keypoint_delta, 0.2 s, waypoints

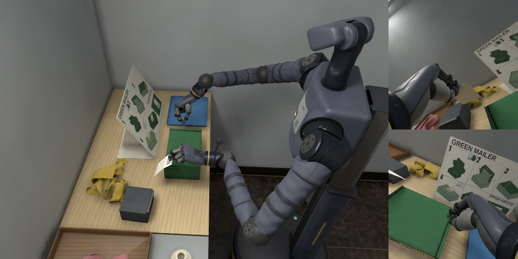R -45 1007 1101, -1 94 -35, -100 0 4, 0, tips 15 41 124, 24 50 125, 6 50 125, -9 41 60, -21 40 55. L -80 964 831, -81 58 8, 57 82 -5, 0, tips 15 -39 124, 24 -49 125, 6 -51 125, -10 -42 56, -22 -41 51. Base. Camera 1949, 1 69 72, 100 -1 0

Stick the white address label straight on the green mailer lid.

R500500500t500503499i500498499m501499499r500499500l501500501 L546500630503503504498495506t501490497i498506498m500504498r500501500l500500500 B500500501
